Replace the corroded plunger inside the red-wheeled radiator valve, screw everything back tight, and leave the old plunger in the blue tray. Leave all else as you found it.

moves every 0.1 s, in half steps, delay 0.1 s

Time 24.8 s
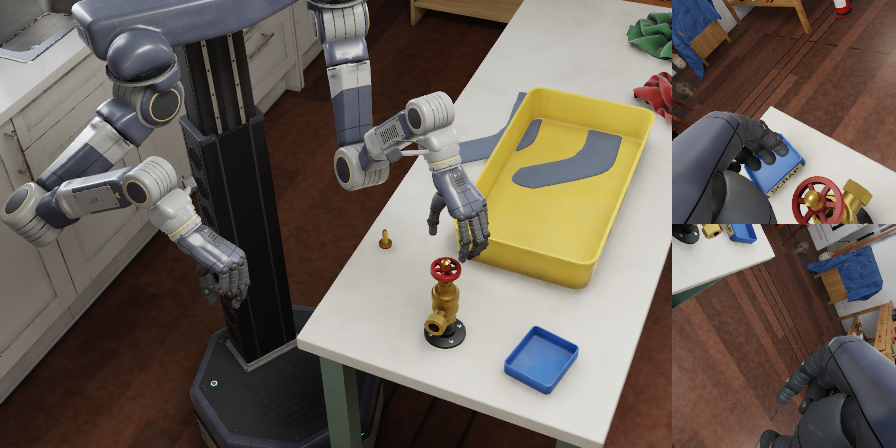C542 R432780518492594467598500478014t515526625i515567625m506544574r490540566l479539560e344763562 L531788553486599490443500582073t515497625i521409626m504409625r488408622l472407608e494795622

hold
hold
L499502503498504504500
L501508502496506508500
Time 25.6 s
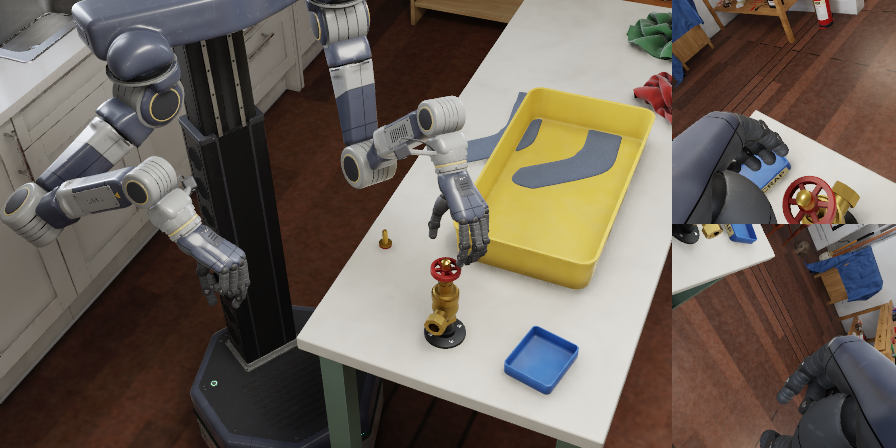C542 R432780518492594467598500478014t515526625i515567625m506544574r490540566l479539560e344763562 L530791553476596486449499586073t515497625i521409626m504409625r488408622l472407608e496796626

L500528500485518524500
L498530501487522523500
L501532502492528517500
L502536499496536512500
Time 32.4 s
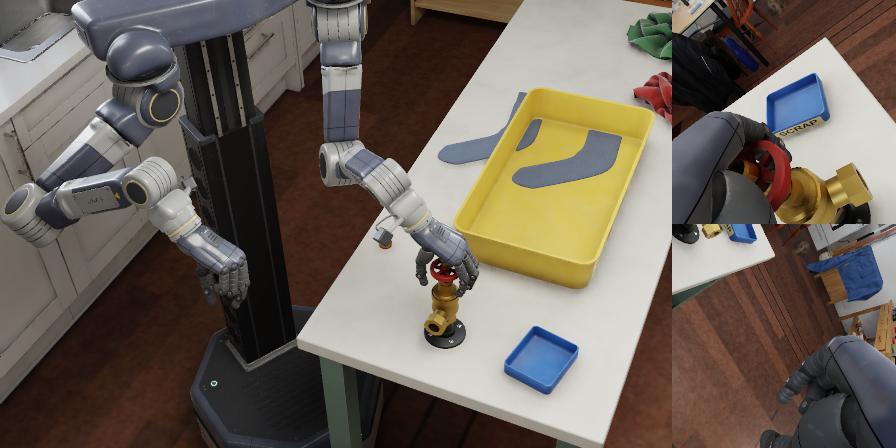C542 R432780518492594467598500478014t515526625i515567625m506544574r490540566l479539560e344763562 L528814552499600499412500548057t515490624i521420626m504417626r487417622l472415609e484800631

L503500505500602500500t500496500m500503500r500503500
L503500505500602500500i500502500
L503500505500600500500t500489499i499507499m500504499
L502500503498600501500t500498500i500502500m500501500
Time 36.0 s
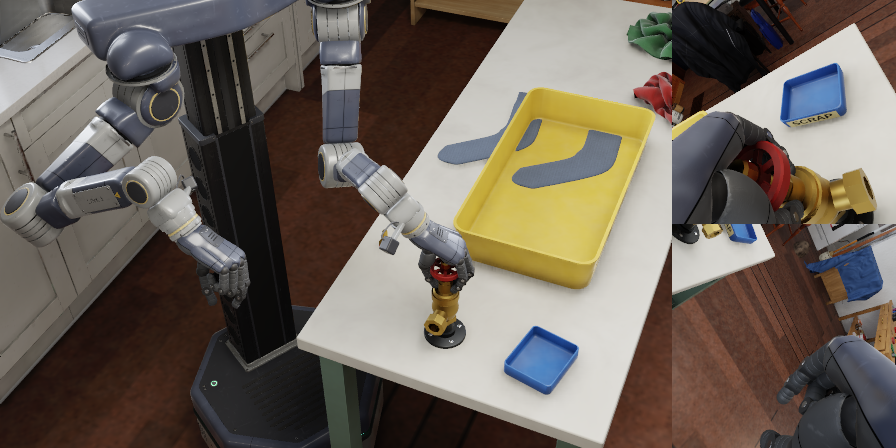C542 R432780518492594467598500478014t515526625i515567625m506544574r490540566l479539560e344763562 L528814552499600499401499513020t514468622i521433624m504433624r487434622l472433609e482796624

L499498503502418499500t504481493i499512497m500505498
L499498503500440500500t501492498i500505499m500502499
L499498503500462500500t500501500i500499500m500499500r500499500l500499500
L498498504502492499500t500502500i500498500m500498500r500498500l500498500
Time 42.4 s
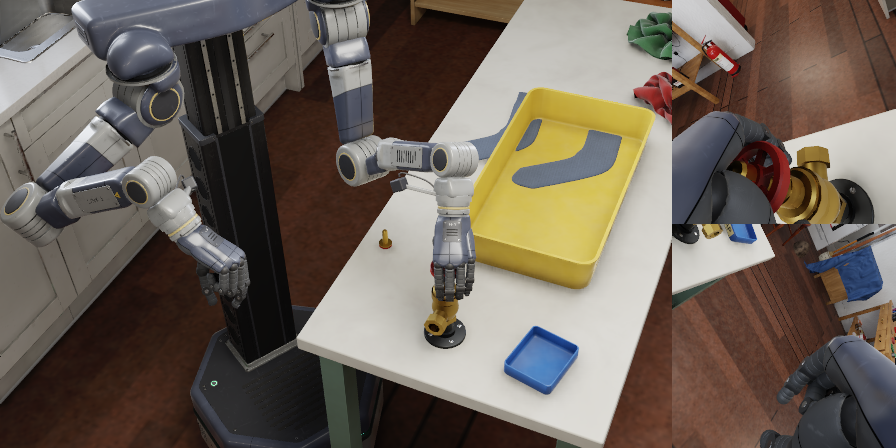C542 R432780518492594467598500478014t515526625i515567625m506544574r490540566l479539560e344763562 L529814553500600501522499597048t515485624i521421625m504422625r487421622l473419609e495798629

L503498501500610500500t501491500i500504500m500502500l500503500
L504498502500608500500t500498500i500502500m500502500l500501500
L504498502500592500500t500492500i500509500m500509500r500509500l500508500
L502498503500570500500t500496500i500504500m500502500r500506500l500506500
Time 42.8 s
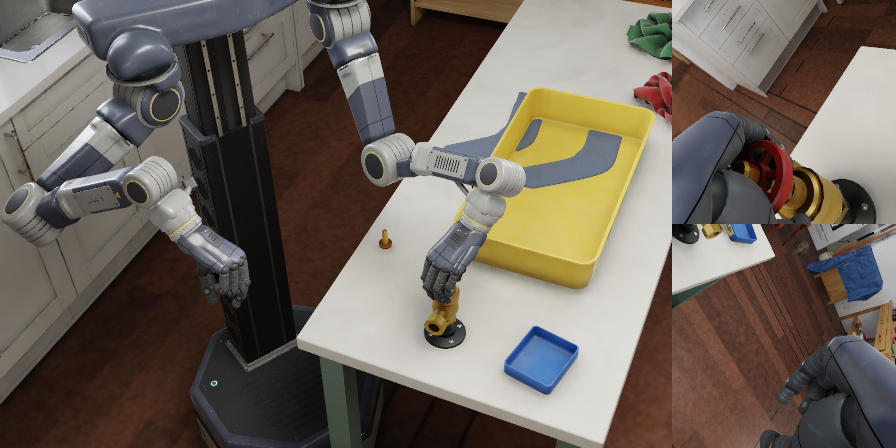C542 R432780518492594467598500478014t515526625i515567625m506544574r490540566l479539560e344763562 L529814552500600500587500549040t515479624i521424625m504424625r487424622l473422609e509787617

L501498504500540500500t502480496i500510498m500504499
Lt503469488i500515495m500506497
Lt504467486i500518494m500508497
Lt502480493i500511498m500506498
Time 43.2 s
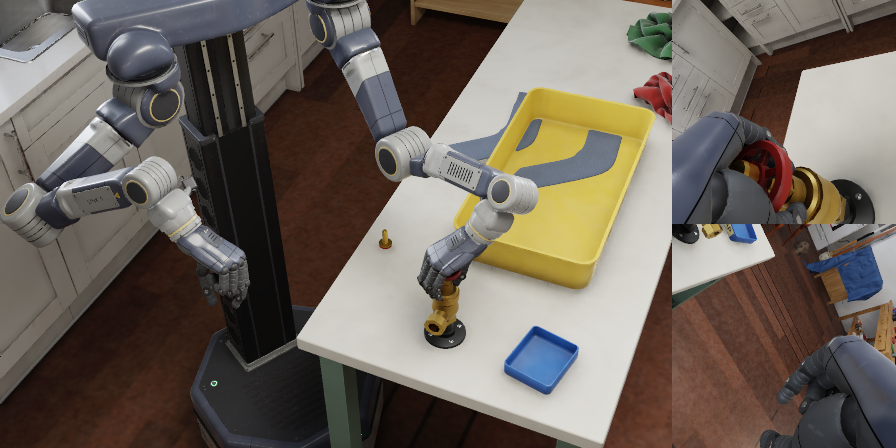C542 R432780518492594467598500478014t515526625i515567625m506544574r490540566l479539560e344763562 L530814553500600501598500517024t515470622i521432624m504429625r487430622l473427609e514781612

Lt502484495i499508499
hold
Lt502483494
L498498501
Lt502479492i500511497m501507497
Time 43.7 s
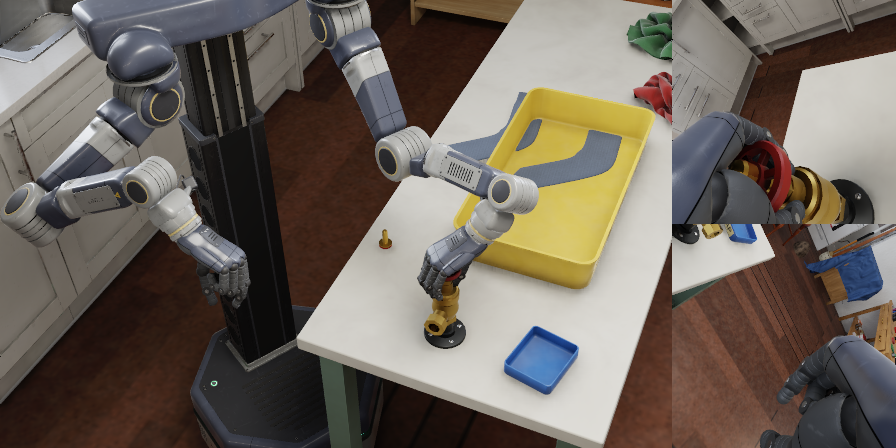C542 R432780518492594467598500478014t515526625i515567625m506544574r490540566l479539560e344763562 L530814553500600501598500518023t515469622i521433624m504429624r487430622l473427609e514781612

Lt503475490i500512496m501508497
Lt503471488i500515496m500505499
Lt503475490i499512497m500502500
L497498502498488501500t503472488i499514496m500503499
L497498502498464501500i499515496
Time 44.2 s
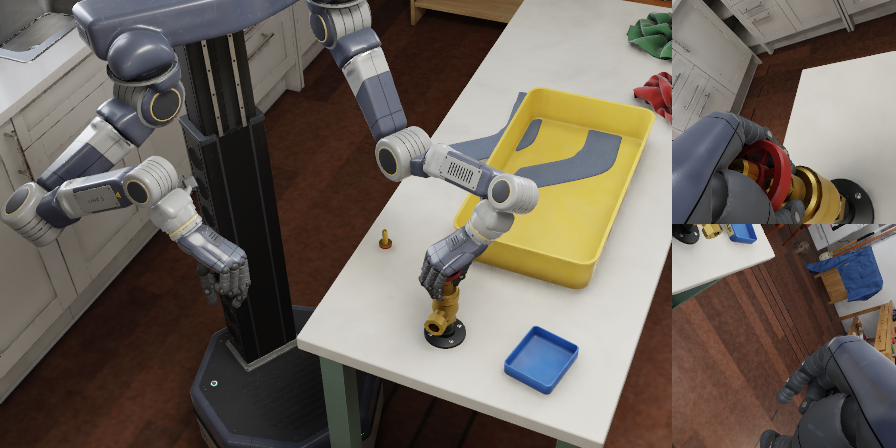C542 R432780518492594467598500478014t515526625i515567625m506544574r490540566l479539560e344763562 L530814553500600501598500518020t515468622i521433623m504433623r487430622l473427609e514781612

L497498502500438500500
L496498501500412500500m500504499
L494498502498394501500
L494498502498388501500e427552553
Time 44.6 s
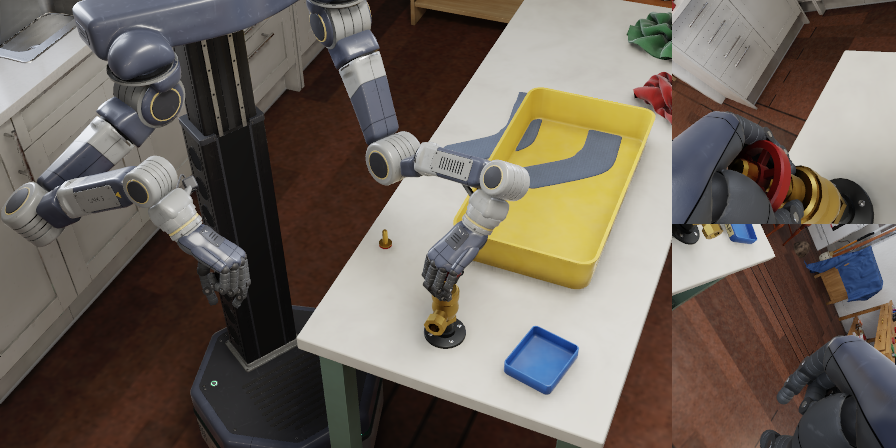C542 R432779518492594467598500478014t515526625i515567625m506544574r490540566l479539560e344763562 L529814553500600501582499558020t515468622i521434623m504433623r487430622l473427609e508789618

L496498501500388500500
L496498501499388498500
L496498501499386498500
L497498499499386498500
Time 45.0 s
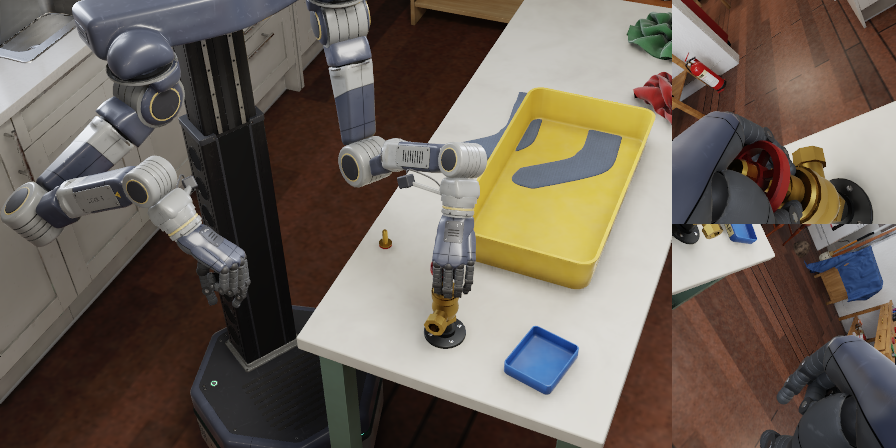C542 R432779518492594467598500478014t515526625i515567625m506544574r490540566l479539560e344763562 L529814553500600501512499599020t513468622i521434623m504433623r487430622l473427609e494799630

L497498499499388498500t507473488m500505498
L497498499497388499500
L499498498499388498500
L500498500499388498500
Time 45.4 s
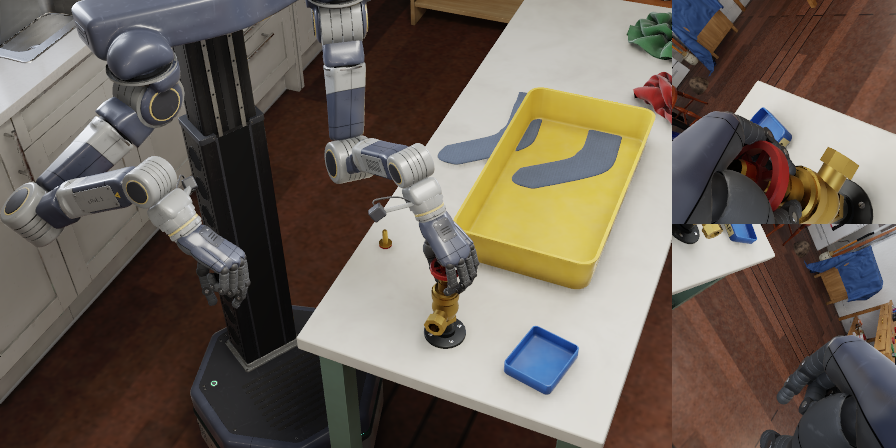C542 R432780518492594467598500478014t515526625i515567625m506544574r490540566l479539560e344763562 L528814552499600500435499576020t513468621i521434624m504432623r487430622l473427609e486801635

L500498500499388498500
L500498500499388498500
L500498500501394497500
L499498503501410497500e483446425
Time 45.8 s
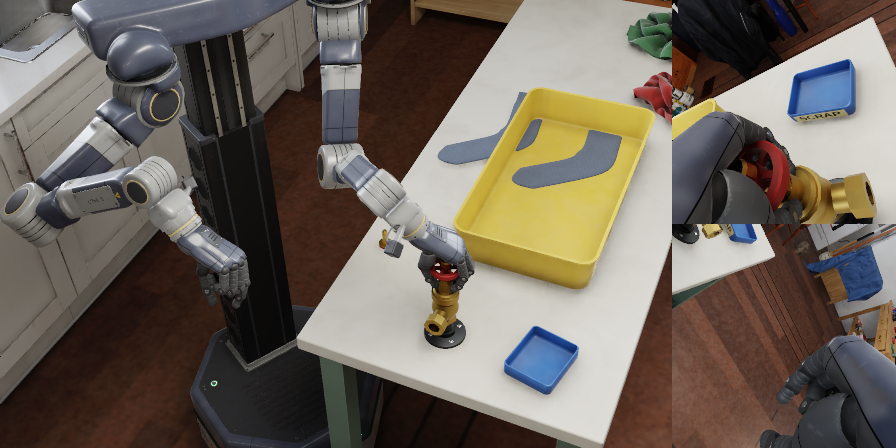C542 R432780518492594467598500478014t515526625i515567625m506544574r490540566l479539560e344763562 L528814551499600499400499503020t514468621i522434624m504433623r487430622l473427609e482795622

L499498503501430497500t504485495i499508498m500503499
L498498504502448499500t500498500i500501500m500501500
L498498504499472498500t500501500i500499500m500499500r500498500l500498500
L498498504499504498500t500502500i500498500m500497500r500497500l500497500
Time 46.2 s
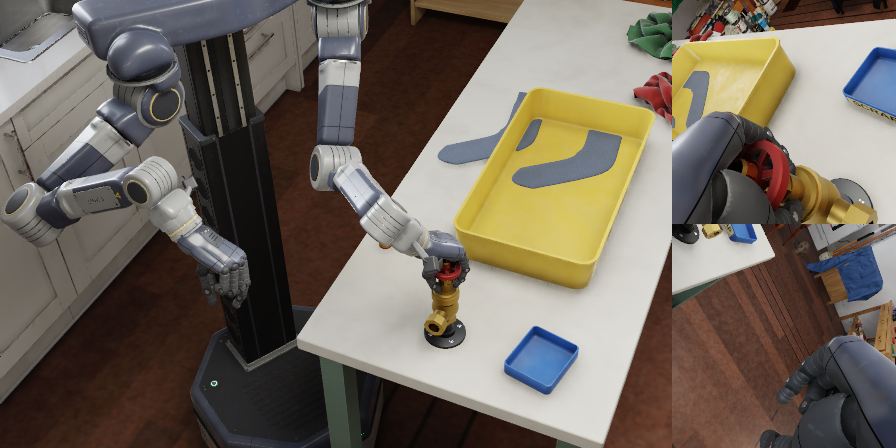C542 R432780518492594467598500478014t515526625i515567625m506544574r490540566l479539560e344763562 L529814551500600500413499450021t514468622i522433624m504432623r487430622l473427609e480785609

L496498505501532497500t500503500i500497500m500496500r500495500l500495500
L496498505502556499500t500510501i500493501m500492501r500493500l500493500
L498500504500576500500t500514501i499490501r500494500l500495500
L499500506500594500500t501511501i499490501m500495501
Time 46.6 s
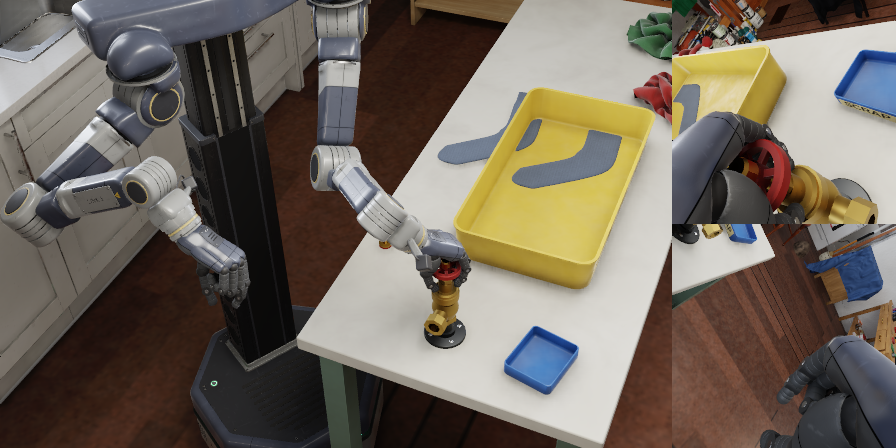C542 R432780518492594467598500478014t515526625i515567625m506544574r490540566l479539560e344763562 L528813551500600500405500468031t514473622i522427624m504428623r487425622l473422609e479789614

L500500507499606498500t501506501i499491501m500498501
L500500507499610498500t501502501i499495501m500498501
L502498506500612500500i500502500
L503498505500610500500i500506500
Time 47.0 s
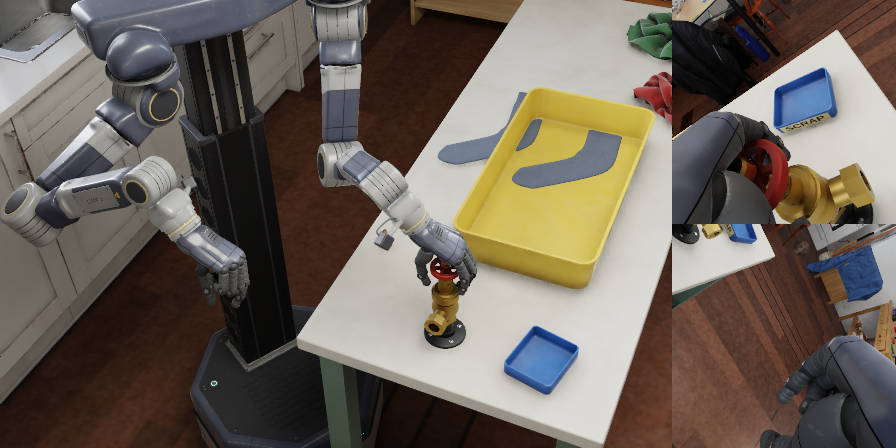C542 R432780518492594467598500478014t515526625i515567625m506544574r490540566l479539560e344763562 L528814552500600500410500543050t515484624i521415626m504422625r487421622l473420609e483799630

L503500505498610501500
L503500505498610501500i500503500
L503498505498610501500
L505498504500612500500
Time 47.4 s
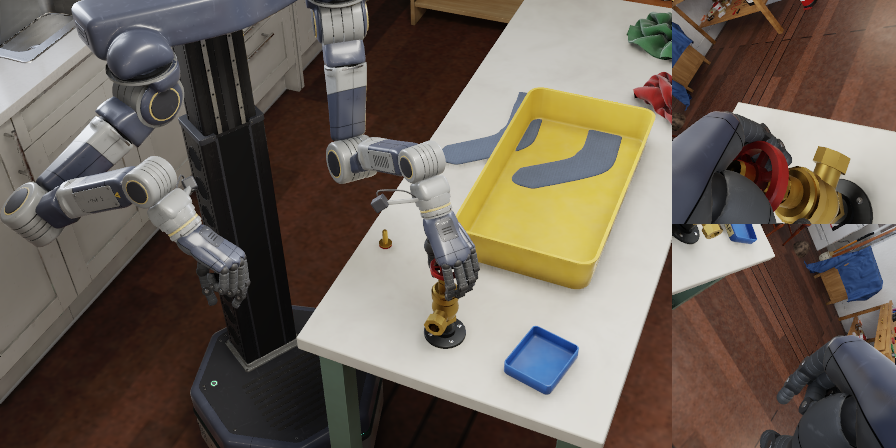C542 R432780518492594467598500478014t515526625i515567625m506544574r490540566l479539560e344763562 L528814552500600501471499596048t515484624i521421626m504422625r487421622l473420609e489801635

L505500504500612500500
L504500502498612501500e559460437
L504498502498610501500t500498500i500501500m500501500r500504500l500503500
L504496502500610500500t501485498i500508499m500504499
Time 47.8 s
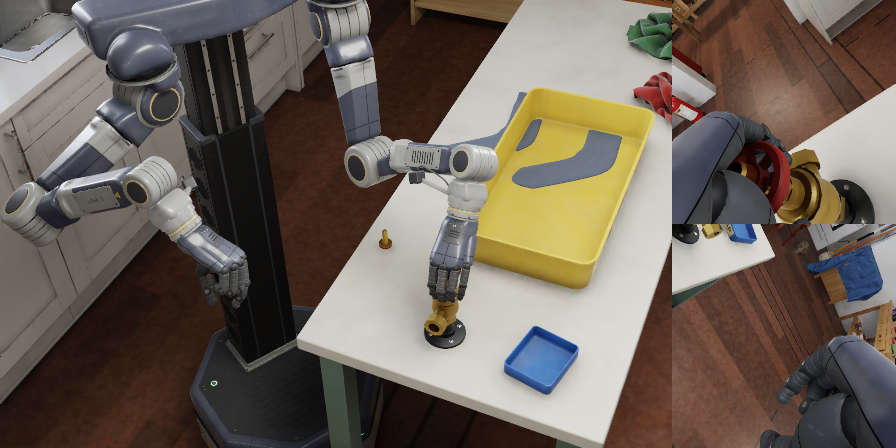C542 R432780518492594467598500478014t515526625i515567625m506544574r490540566l479539560e344763562 L529814553500600501552500586048t515484624i521421625m504422625r487421622l473420609e500795624

L504498502500602500500t500494500i500507500m500506500r500506500l500505500
L502498503500582500500t500491500i500511500m500511500r500506500l500510500
L502498503500554500500t500497500i500503500m500501500l500505500
L501498502500524500500t502479494i500509498m500503499
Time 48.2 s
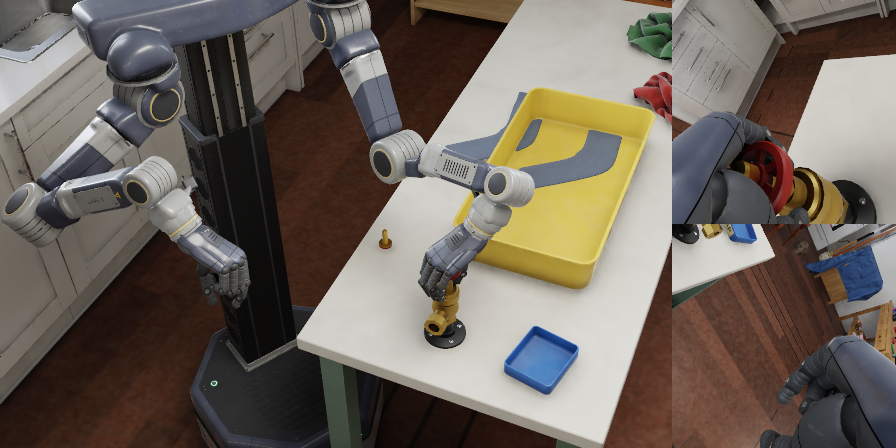C542 R432780518492594467598500478014t515526625i515567625m506544574r490540566l479539560e344763562 L529813552500600501596500528033t515476624i521429625m504428625r487427622l472426610e512783614

Lt504466486i500515495m501505497
Lt504465484i499517494m501507497
Lt504466484i499521493m501509497r500503500l500502500
L497498502500488500500t504467485i499523493m500507499r500504500l500504500
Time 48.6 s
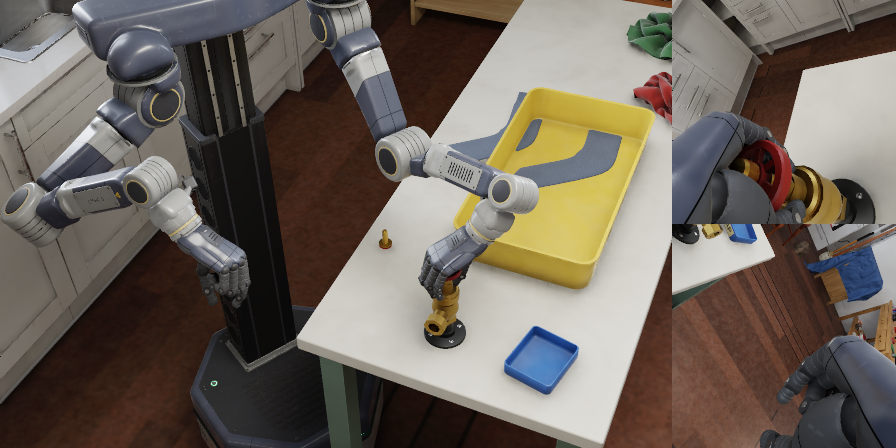C542 R432780518492594467598500478014t515526625i515567625m506544574r490540566l479539560e344763562 L530813552500600501598500518022t516469622i521431625m504433623r487430622l472428609e514781612

L497498502500464500500
L495498503500436500500
L495500503500410500500t503468486i499521493m500505498
L495500503499394498500t503470487i499516495
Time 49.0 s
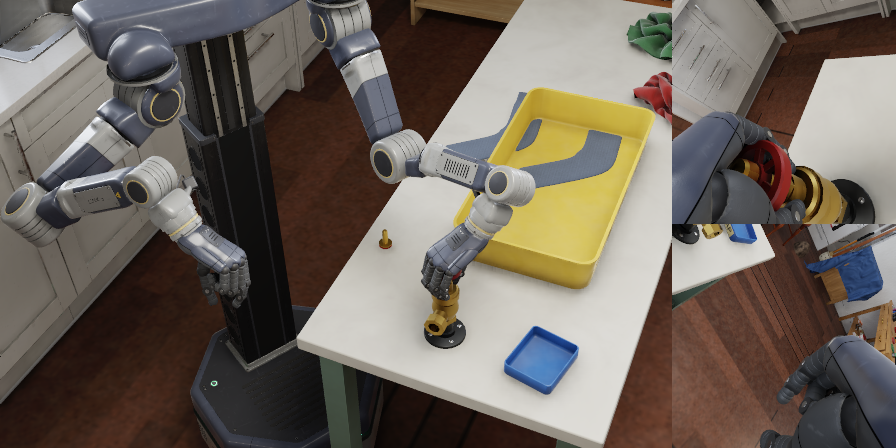C542 R432780518492594467598500478014t515526625i515567625m506544574r490540566l479539560e344763562 L530813553500600501591500542020t516469622i521434624m504434624r487434622l472432609e511786616

L494498502499388498500t504473489i499514496m500504499e427552553
L496498501500388500500t505475491i499513497
L496498501500388500500i499512497
L496500501499386498500t506476491
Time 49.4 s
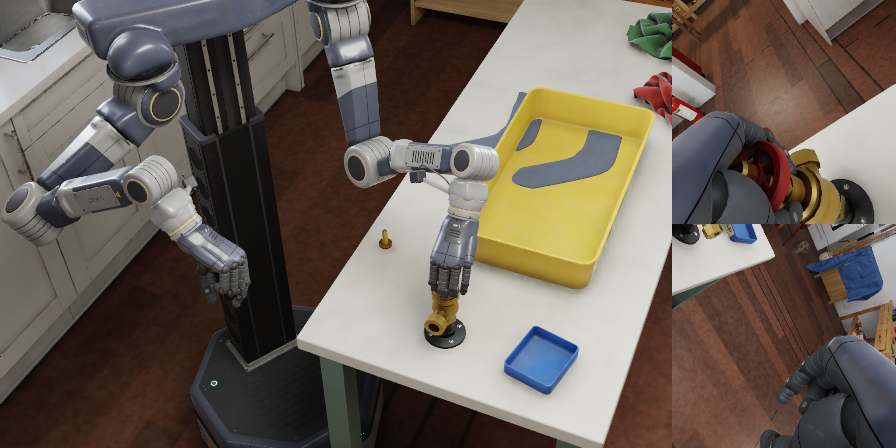C542 R432779518492594467598500478014t515526625i515567625m506544574r490540566l479539560e344763562 L529813553499600501533499595020t513469622i522434624m504433624r487434622l472432609e496797627

L496500501499386498500t506477492
L496500501500388500500i498511497
L497500499499388498500i498512497
L497500499499388498500t506476491
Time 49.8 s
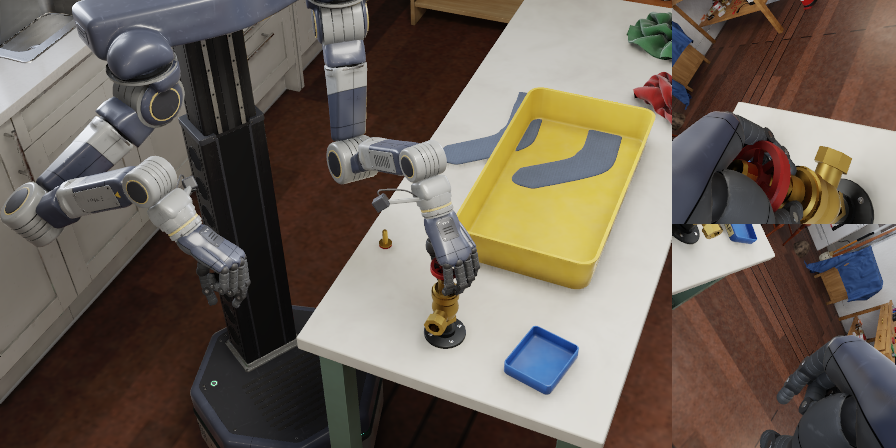C542 R432780518492594467598500478014t515526625i515567625m506544574r490540566l479539560e344763562 L528813552499600501452499587021t514469622i522433624m504433624r487434622l472432609e487801635

L497500499499388498500t506475491i499514497m501505498
L497500499500388500500t506474490m501506498
L500500500502388499500e473456420
L500500500501394497500i499515496
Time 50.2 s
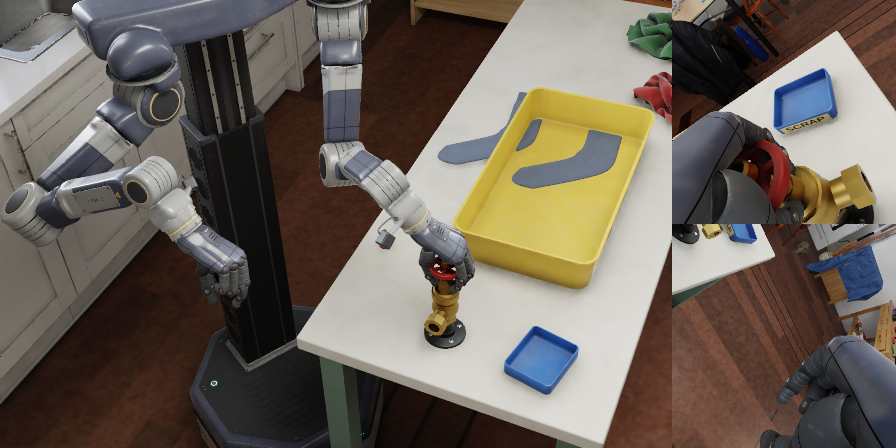C542 R432780518492594467598500478014t515526625i515567625m506544574r490540566l479539560e344763562 L528813552499600499403499523021t515468622i521433624m504433624r487434622l472432609e482797626

L498500501501410497500t506474490
L498498501500430500500t503485495i499508498m500503499
L498498501500448500500t500499500i500501500m500501500
Lt500501500i500499500m500499500r500498500l500498500
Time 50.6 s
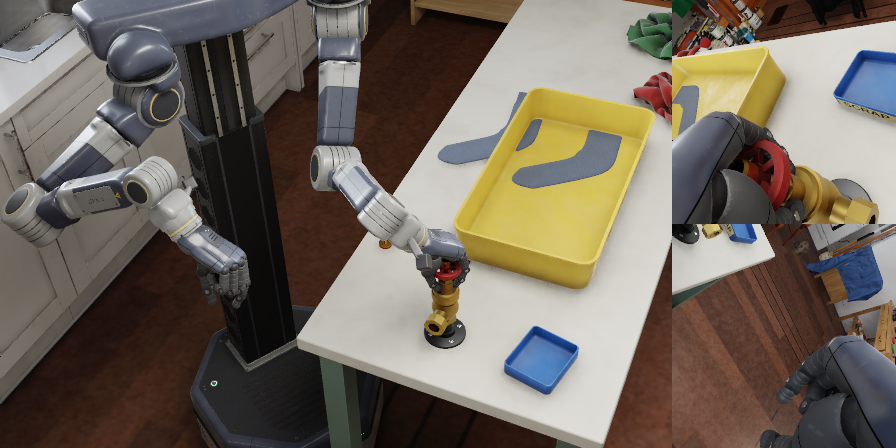C542 R432780518492594467598500478014t515526625i515567625m506544574r490540566l479539560e344763562 L529813551499600500409499458021t515469622i521433624m504433624r487434622l472432609e479787611

L497500502501504497500t500502500i500498500m500497500r500497500l500497500
L497500502499532498500t500503500i500497500m500496500r500495500l500495500
L498500504500554500500t500510500i500494500m500492500r500490500l500490500
L498500504500576500500t500513501i500490501m500493501r500490500l500490500
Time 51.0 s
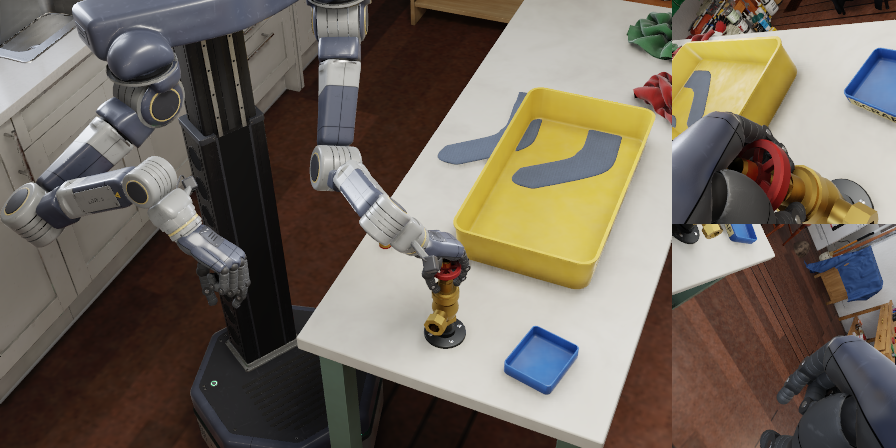C542 R432780518492594467598500478014t515526625i515567625m506544574r490540566l479539560e344763562 L528813551500600499410500457027t515471623i521428624m504430624r487431622l472429609e479787611

L498500504499596498500i500490501
L499500506499606498500t500506501i499492501m500497501
L501498509500610500500
L502498506500610500500i500502500
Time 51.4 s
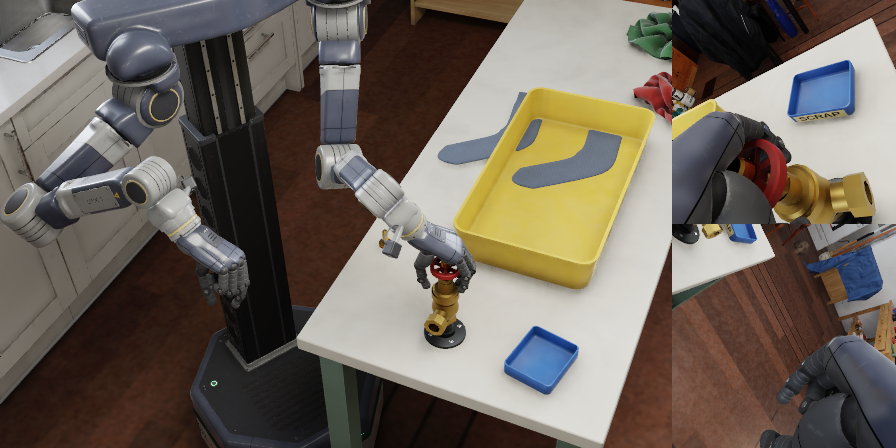C542 R431780518492594467598500478014t515526625i515567625m506544574r490540566l479539560e344763562 L528813551500600500403500523049t515484624i521417625m504423625r487421622l472419610e482797626

L502500506499610498500i500506500
L503500505500610500500
L504498507498610501500i500503500
L505498504498610501500
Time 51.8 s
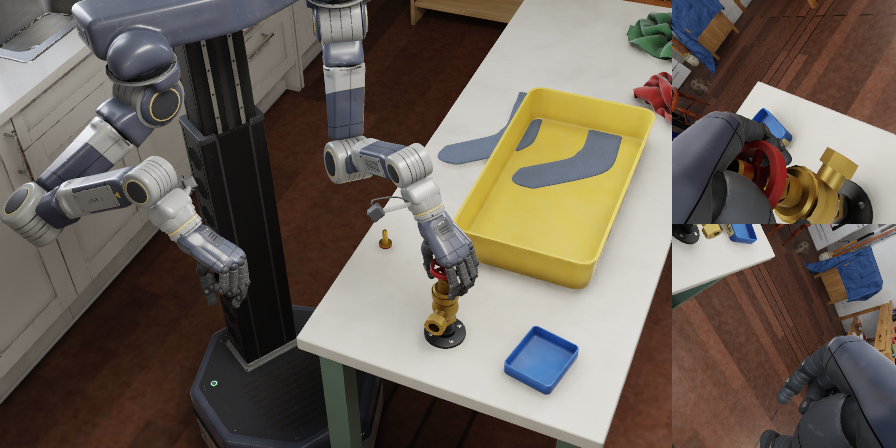C542 R432779518492594467598500478014t515526625i515567625m506544574r490540566l479539560e344763562 L528814552500600501452499588048t515485624i521421626m504422625r487421622l472419610e487801635

L505500504498610501500e541478453
L505498504500612500500
L504498502500612500500
L504498502500612500500t500497500i500502500r500504500l500503500
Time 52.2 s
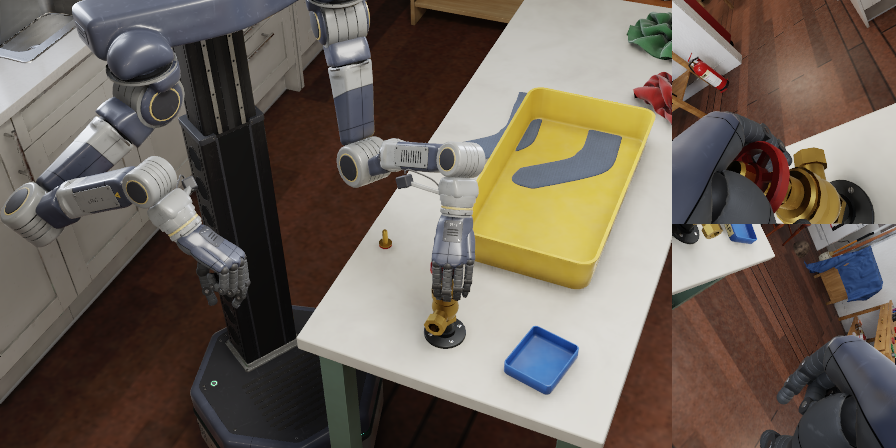C542 R432780518492594467598500478014t515526625i515567625m506544574r490540566l479539560e344763562 L528813553500600501532499595048t515485624i521422625m504422625r487421622l472419610e496797627

L504498502499610503500t501485498i500508499m500504499
L504498502498600501500t500494500i500507500m500506500r500506500l500505500
L504498502500582500500t500491501i500511500m500511500r500507500l500511500
L501498502500556500500t500500501i500504500m500510500
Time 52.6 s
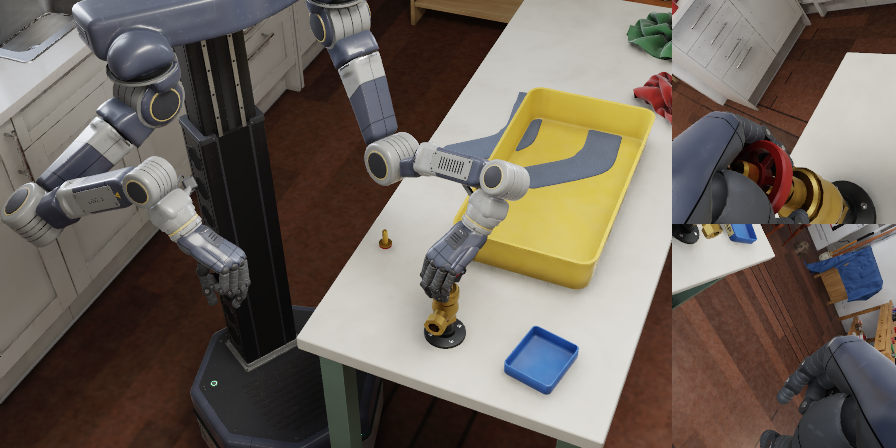C542 R432780518492594467598500478014t515526625i515567625m506544574r490540566l479539560e344763562 L529813552500600500591500542034t515475623i521428625m504425625r487425622l472422609e510786615

L499498503500524500500t500502500i500499500m500504500r500506500l500504500
L501500504t501488497i500506499m500502499r500505500l500502500
L502500503500500500500t503471490i500515496m500505498
L502500503t502473492m500506498
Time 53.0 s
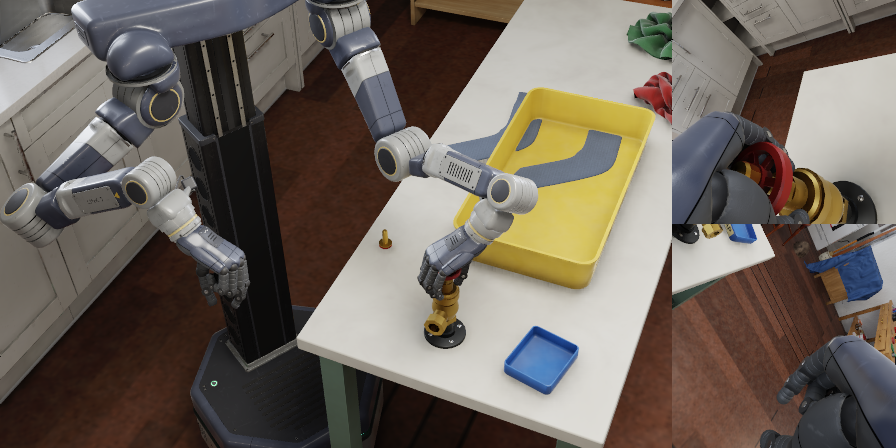C542 R431780518492594467598500478014t515526625i515567625m506544574r490540566l479539560e344763562 L529813552500600501598500518030t515475624i521430625m504430625r487433622l472431610e514781612

Lt502476492i499516496m500510497r500502500l500503500
Lt502476492i499517495m501511496
L499500503499496498500t502475491
L499498503499478498500t503474490i499518494m501511496
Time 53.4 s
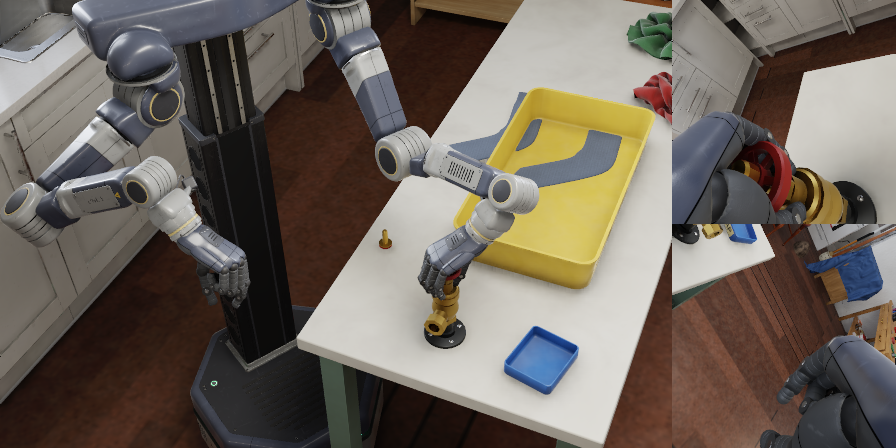C542 R432780518492594467598500478014t515526625i515567625m506544574r490540566l479539560e344763562 L529813552499600501598501518024t515471623i521433625m504430625r487435622l472434610e514781612

L501498504501456497500t503473489
L499496503502428499500t503471489i499514496m500512496
L498494504500402500500e440552540
L498492504499392498500t504470488i499515495
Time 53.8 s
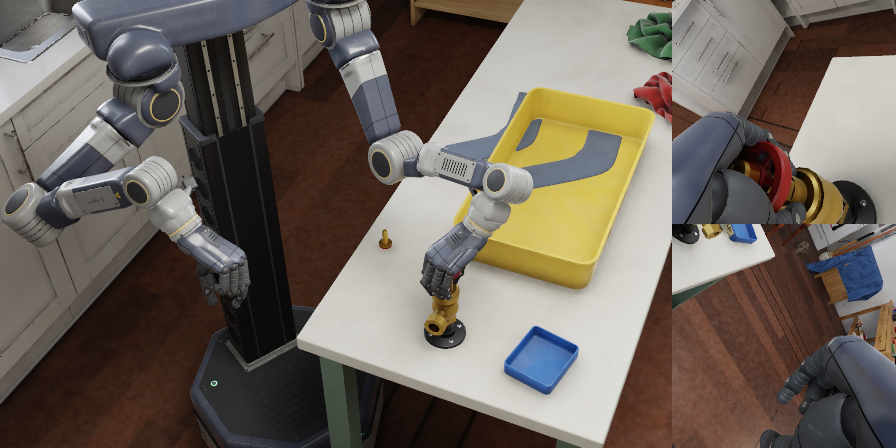C542 R432780518492594467598500478014t515526625i515567625m506544574r490540566l479539560e344763562 L529813552499600501588500548023t515471623i521435624m504430625r487436622l472434610e509787616

L498492504502390499500
L497490502500390500500t505474490i499515496m500503499
L494488502499390498500t504477492i499513497
L496486501500390500500t504479493m500502500
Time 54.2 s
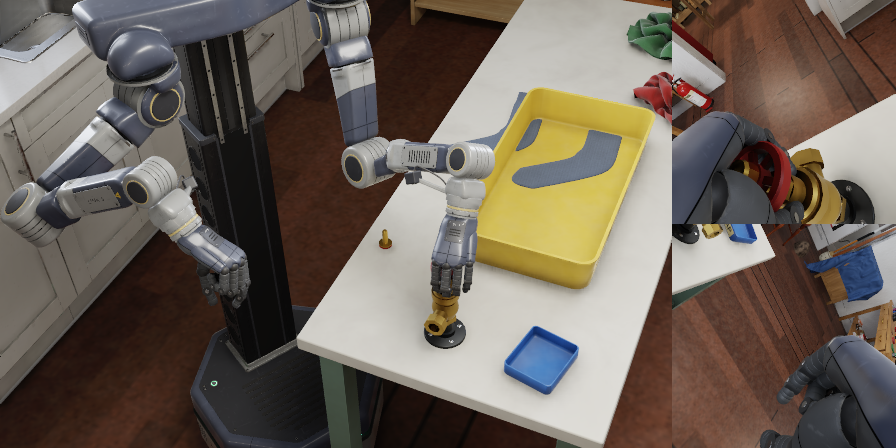C542 R432780518492594467598500478014t515526625i515567625m506544574r490540566l479539560e344763562 L529813553499600501524500597020t514469623i521434624m504434624r487436622l472434610e495798628

L496486501500390500500t504481494i499512497
L496486501499390498500t504482494i499512497
L496486501499390498500t504484495i499511497
L497488499499390498500
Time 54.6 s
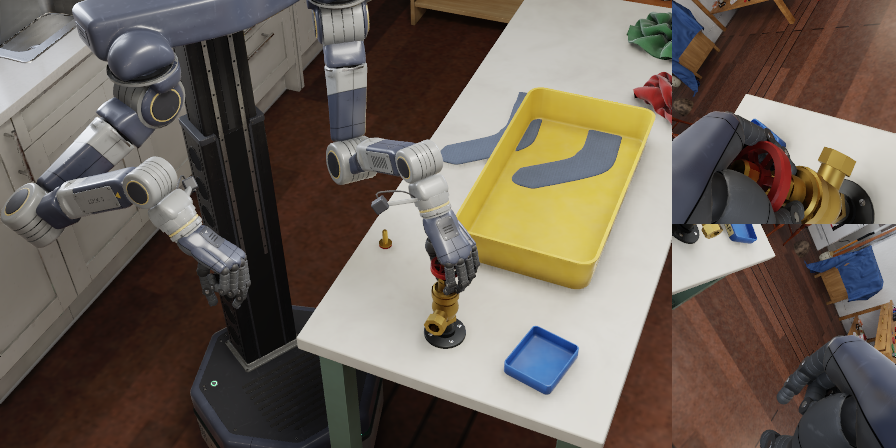C542 R432780517492594467598500478014t515526625i515567625m506544574r490540566l479539560e344763562 L528813552499600500445499583021t514469623i522433625m504433625r487436622l472434610e487801635

L497488499499390498500t503483495i499512497e471472435
L497492499502390499500t503480494i499514497m501503499
L498494497502390499500t503480493i499514496
L501494497503400501500i499513496
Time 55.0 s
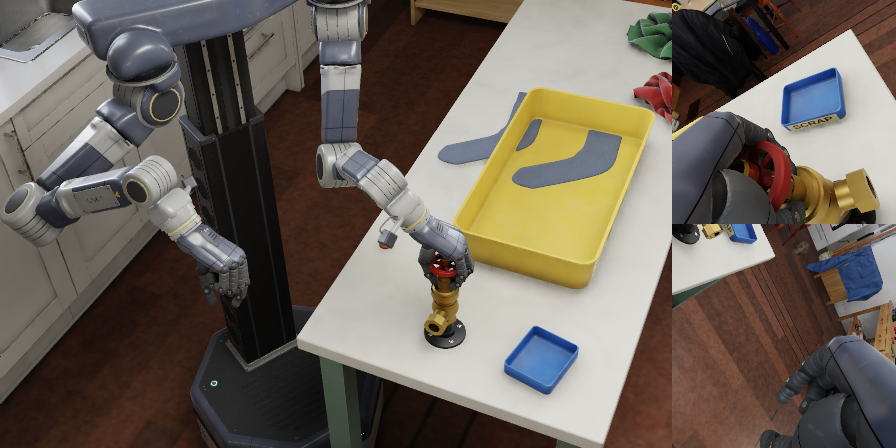C542 R432779518492594467598500478014t515526625i515567625m506544574r490540566l479539560e344763562 L528812552500600499401500516021t515469623i522434625m504434624r487436622l472434610e481796624

L500490500501416502500
L498486501500436500500t503479493i499514496m500504498
L498482501502454499500t503478492i498515496
L499486503502476499500
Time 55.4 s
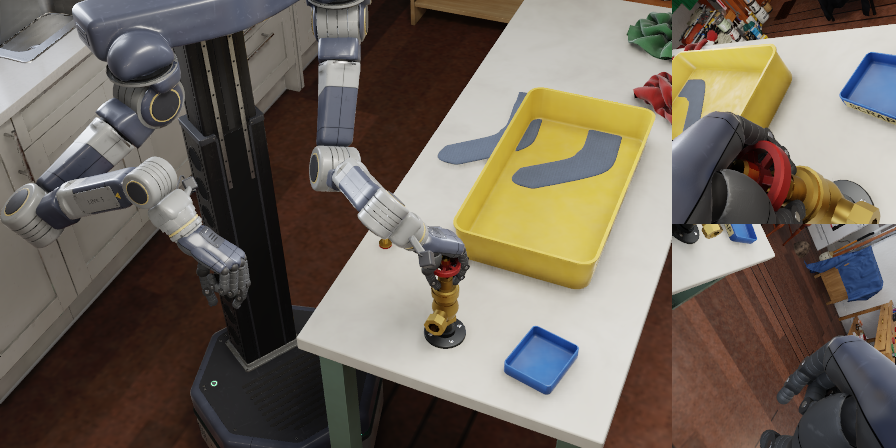C542 R432780518492594467598500478014t515526625i515567625m506544574r490540566l479539560e344763562 L528811551500600499411500454020t516469623i522434624m504434624r487436622l472434610e479786610

L499492503500492500500
L499492503i499514496
hold
R501498504
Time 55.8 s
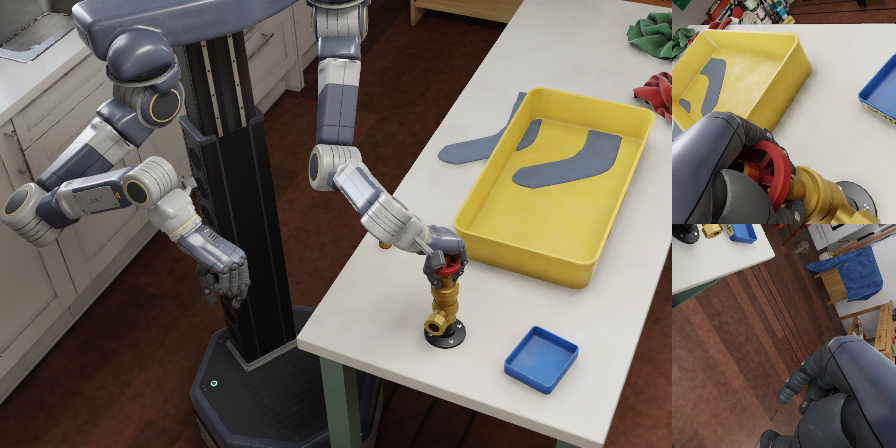C542 R432780518492594467598500478014t515526625i515567625m506544574r490540566l479539560e344763562 L528810551501600500417500444020t516469623i521434624m504434624r487436622l472434610e479783607

R513500508500498500500 L499484503e493490493
R528502513500494500500 L499468503e483482485
R547506519500490500500 L499450503e477472479
R564510527499486498500 L503436505e475466476
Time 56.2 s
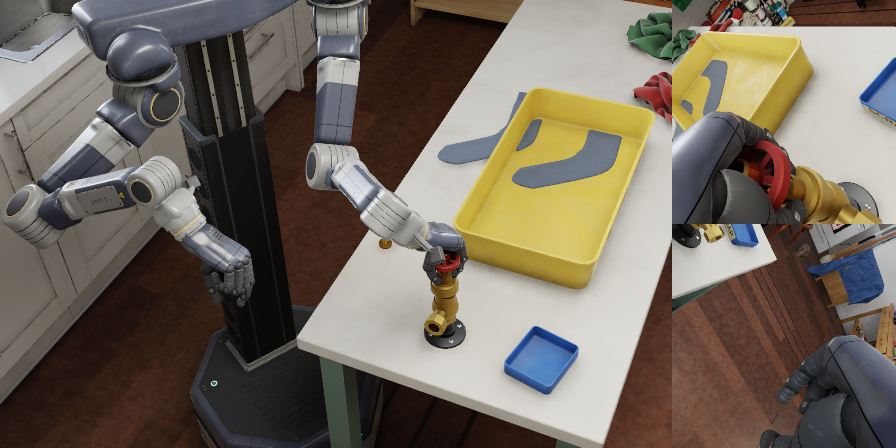C542 R435780519493594467598500480014t515526625i515567625m506544574r490540566l479539560e346763560 L528807551501600500417500445020t516469623i521434624m504434624r487436622l472434610e478781605

R580514533499482498500 L517438518502506499500e475474483
R589514537498482501500 L533452538502512496500e477492498
R593514539498480501500 L554472560504518492500e479514516
R593514539499480498500 L570488576507524488500e492534532
